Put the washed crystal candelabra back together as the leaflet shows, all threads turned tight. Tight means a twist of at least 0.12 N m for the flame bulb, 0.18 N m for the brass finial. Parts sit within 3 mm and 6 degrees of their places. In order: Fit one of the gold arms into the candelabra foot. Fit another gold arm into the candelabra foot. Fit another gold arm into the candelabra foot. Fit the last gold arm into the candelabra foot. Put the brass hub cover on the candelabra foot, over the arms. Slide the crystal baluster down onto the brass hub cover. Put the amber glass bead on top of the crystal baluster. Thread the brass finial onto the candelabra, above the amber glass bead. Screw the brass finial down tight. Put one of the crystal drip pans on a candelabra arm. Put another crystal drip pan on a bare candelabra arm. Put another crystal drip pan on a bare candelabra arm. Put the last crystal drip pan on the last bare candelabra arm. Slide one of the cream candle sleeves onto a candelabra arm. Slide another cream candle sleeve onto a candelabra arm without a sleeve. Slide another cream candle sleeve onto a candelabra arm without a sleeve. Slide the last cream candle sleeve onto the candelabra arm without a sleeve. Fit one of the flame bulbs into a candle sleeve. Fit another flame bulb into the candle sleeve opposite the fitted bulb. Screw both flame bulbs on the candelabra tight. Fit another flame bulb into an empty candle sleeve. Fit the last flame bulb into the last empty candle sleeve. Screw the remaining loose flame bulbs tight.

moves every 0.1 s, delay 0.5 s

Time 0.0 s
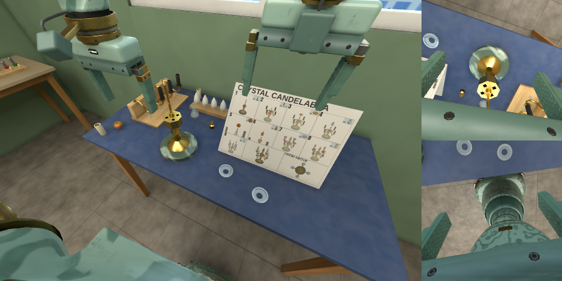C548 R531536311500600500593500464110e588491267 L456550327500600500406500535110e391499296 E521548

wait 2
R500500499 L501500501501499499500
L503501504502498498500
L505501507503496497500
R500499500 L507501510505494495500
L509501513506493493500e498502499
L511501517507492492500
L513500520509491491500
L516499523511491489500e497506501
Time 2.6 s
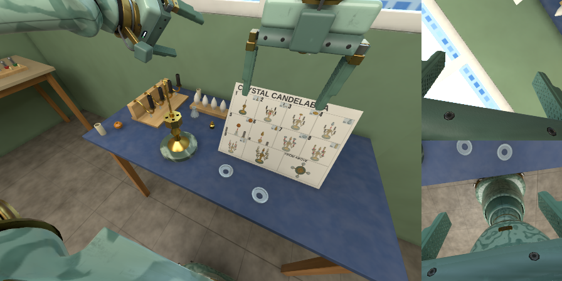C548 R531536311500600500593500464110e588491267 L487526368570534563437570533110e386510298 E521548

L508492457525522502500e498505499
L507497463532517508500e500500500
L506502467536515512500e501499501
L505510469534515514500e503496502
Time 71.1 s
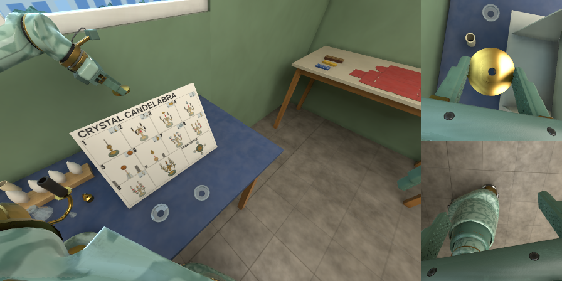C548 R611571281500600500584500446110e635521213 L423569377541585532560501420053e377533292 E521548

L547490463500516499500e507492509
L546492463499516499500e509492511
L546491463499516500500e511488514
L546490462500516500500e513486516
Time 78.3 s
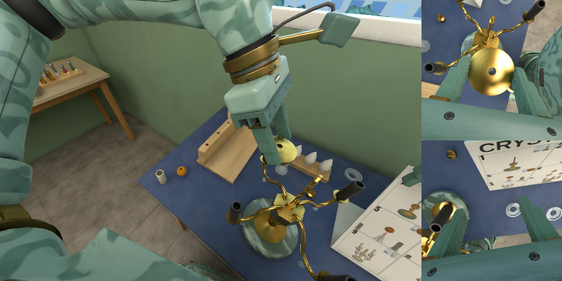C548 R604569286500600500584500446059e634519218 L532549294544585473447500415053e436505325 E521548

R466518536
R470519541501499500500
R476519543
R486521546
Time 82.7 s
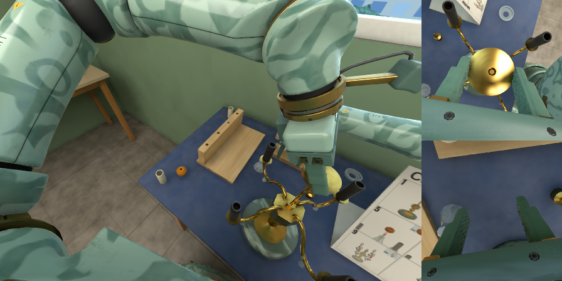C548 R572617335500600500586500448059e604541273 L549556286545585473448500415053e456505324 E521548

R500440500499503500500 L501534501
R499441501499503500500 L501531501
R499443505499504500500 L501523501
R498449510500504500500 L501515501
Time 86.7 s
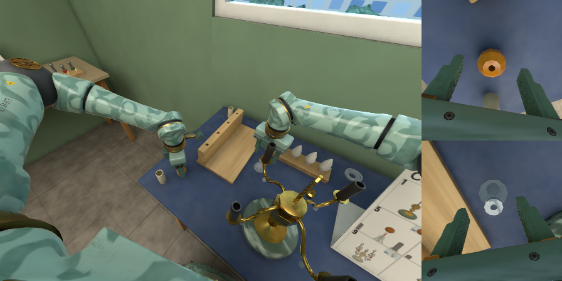C548 R552617340500600500569500428059e591542281 L472629335501600500524500403068e411536324 E521548

R498517496 L500500500
R499516498
R500510499
hold
hold
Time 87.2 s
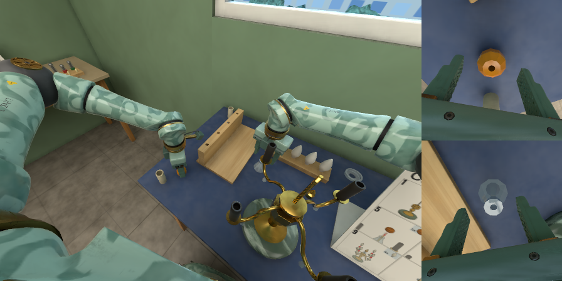C548 R551618339500600500569500428059e591543281 L472629335500600500524500403068e412536324 E521548

R500499499500500501460
R500499500500500501460
R500500500500500500460
R500500500500500499490
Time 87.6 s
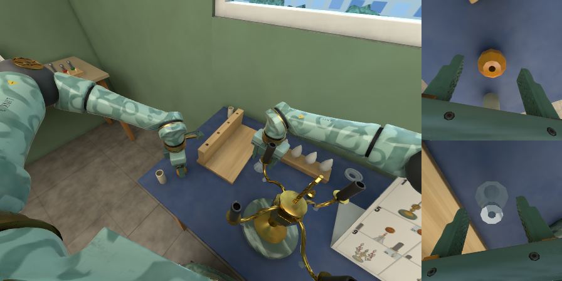C548 R551624338500600500569500428059e590547281 L472629335500600500524500403068e412536324 E521548

R500500499500500500490
R500500499500500500490
hold
hold
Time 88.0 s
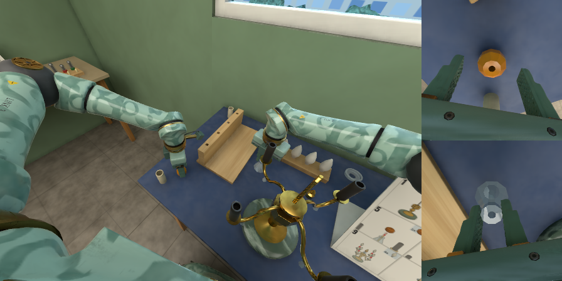C548 R551624338499600500569500428024e590547281 L472629335500600500524500403068e412536324 E521548

R500498500
R500490500
R500479500
R500464499500498500500 L500499499
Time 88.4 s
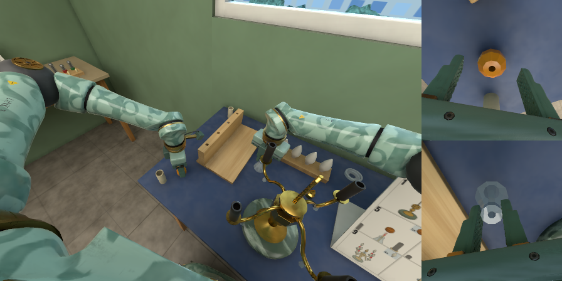C548 R551624338500600500569500428024e590547281 L472629335500600500524500403068e412536324 E521548

R500453499500495500500
R500448499500493500500
R499447500500493500500
R499445500500493500500
R500446499500493500500
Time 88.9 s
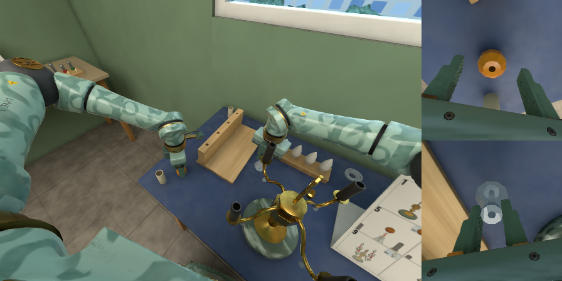C548 R551620338500600500569500428024e591544281 L472629335500600500524500403068e412536324 E521548

R500446497500492500500
R500446494499492500500
R499447489499492500500
R499450483500492500500
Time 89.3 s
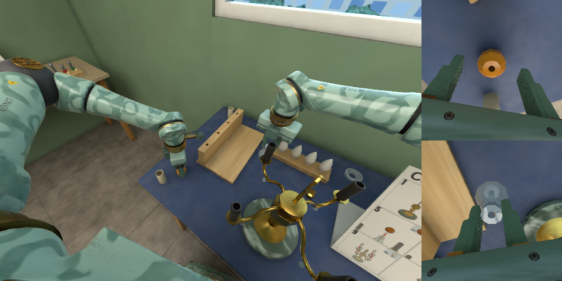C548 R551600338500600500575500434024e593531280 L472629335500600500524500403068e412536324 E521548

R499453476500492500500e510476485
R499456469500492500500e513477482
R499462463499492500500
R499466458499491500500
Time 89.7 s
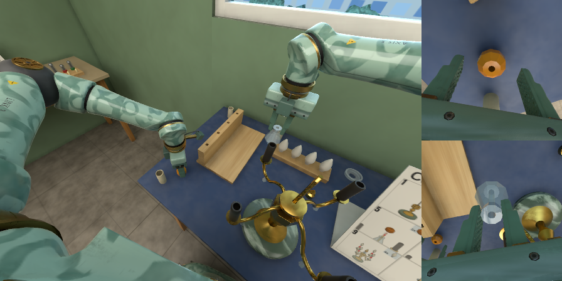C548 R551577337500600500582500443024e593517278 L472629335500600500524500403068e412536324 E521548

R499471453499492500500
R499476451500493500500
R498479450500493500500
R498482453499493500500
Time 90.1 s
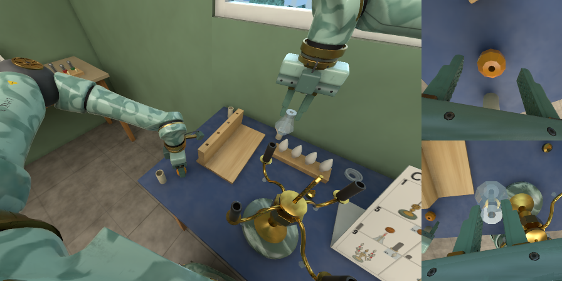C548 R551558328500600501588500453024e597506272 L472629335500600500524500403068e412536324 E521548

R499486463499495500500
R500490475499497500500
R499494486499498500500
R499497493
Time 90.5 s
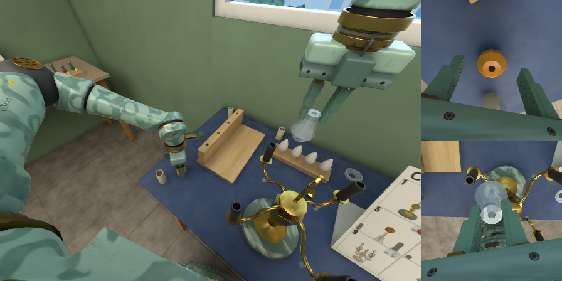C548 R550545310500600501593500464024e604498261 L472629335500600500524500403068e412536324 E521548

hold
hold
hold
hold
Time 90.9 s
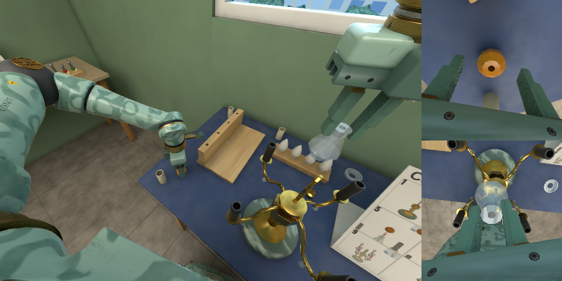C548 R550539294500600501596500471024e609495254 L472629335500600500524500403068e412536325 E521548

hold
R497501490
R495502481
R495503481
R497503487
R498502493
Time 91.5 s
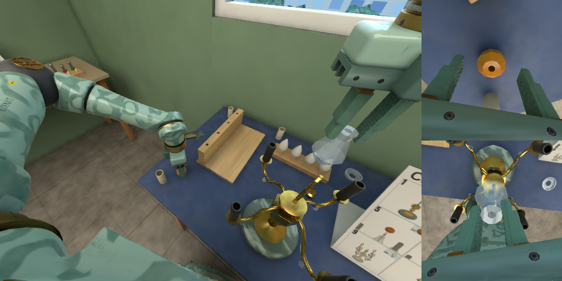C548 R550539293500600500596500472024e610495253 L472629335500600500524500403068e412536324 E521548

hold
hold
hold
hold
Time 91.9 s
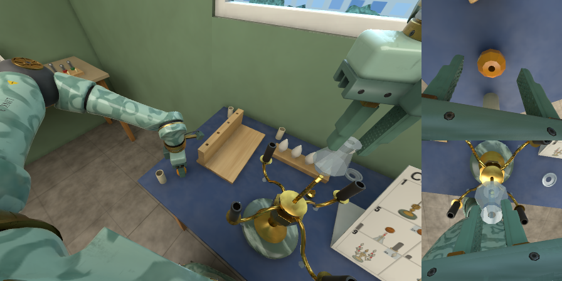C548 R548540287500600500596500472024e611495252 L472629335500600500524500403068e412536325 E521548

R500500500
R499500500
R499502500
R499503499
R500504499
R500504499
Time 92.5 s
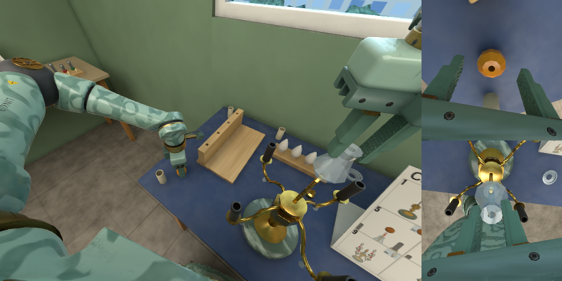C548 R548540286500600500596500472024e611496252 L472629335500600500524500403068e412536324 E521548

hold
hold
R500499500
hold
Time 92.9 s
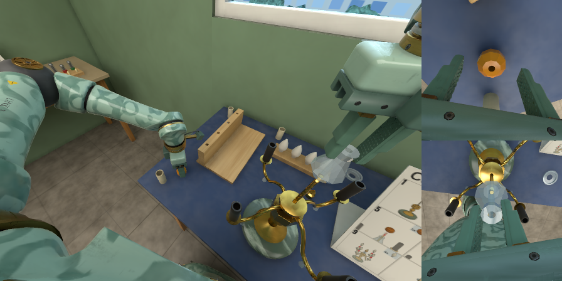C548 R548542286500600500596500472024e611496252 L472629335500600500524500403068e412536324 E521548

R500501500 L500501500
R500509499 L498508499
R500519499 L497516498
R500527500 L498521499
R500531500 L499520500
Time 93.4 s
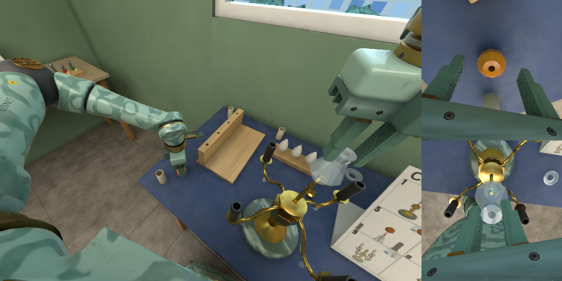C548 R548543286500600500596500472024e612497252 L472629335500600500524500403068e412536324 E521548

R500532499 L500512499
R500533499 L500504499501500500460
R499530499 L500500499501500500460
R499525499 L500499500500500500460
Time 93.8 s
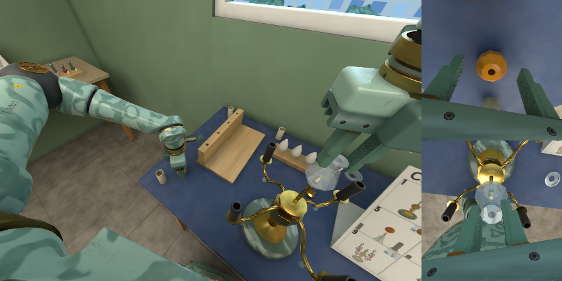C548 R548548286500600500596500472024e612499253 L471633335500600500524500403068e412537325 E521548

R500518499 L499499500500500500461
R500512499
R500506500
R500502500500500500514 L500498499
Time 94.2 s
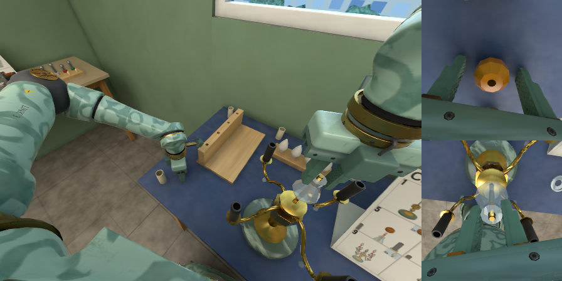C548 R548563286500600500596500472024e614507257 L471638335500600500524500403048e414541325 E521548

L500490499
R500501499 L501478498
L505467490500503500500
R500497499 L509461479500505500500
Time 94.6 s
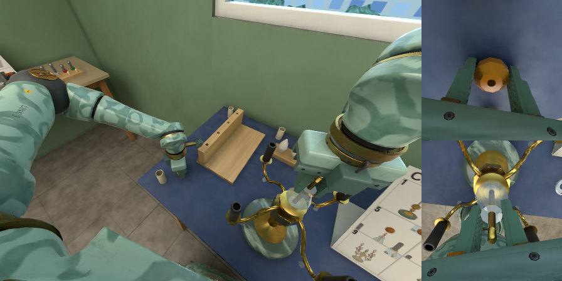C548 R548570286500600500596500472024e615511258 L471638335500600500524501403039e414541325 E521548

R500490500 L514462470500507500500
R500481500 L518464463499507500500
R502472502 L521465461499508501500
R505470506500501500540 L524465463499509501500e524480508
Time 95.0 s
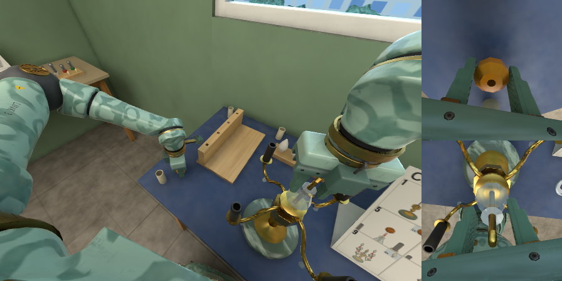C548 R548570285500600500596500472038e615512258 L471632334500600501523501403039e412538324 E521548

R515480518500503500540 L528465467499509500500e529478508
R525493531500506500540 L532464471499508500500
R531500539500508500513 L535463474500507500500
R533502540500508500500 L536464476500507500500
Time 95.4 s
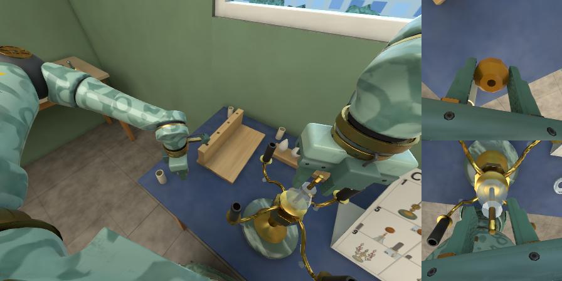C548 R548565286500600500596500472038e615510258 L478616321500600501514501401039e412531324 E521548

R533502540501508500500 L537463479499506500500
R532503540501508499500 L538464481499506500500
R532503541501509499500 L539463482499506500500
R532503541501508499500 L539464483500506500500
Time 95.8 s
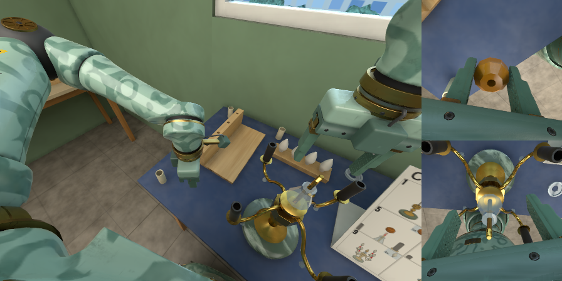C548 R555558295500600500594500466087e615506255 L490601308500600501502501400039e424522327 E521548

R533503540501508500500 L539464484500506500500
R532503540500508500500 L539465484500506499500
R532503541500508499500 L540464484499507499500
R530502538501508499500 L539465485499507499500
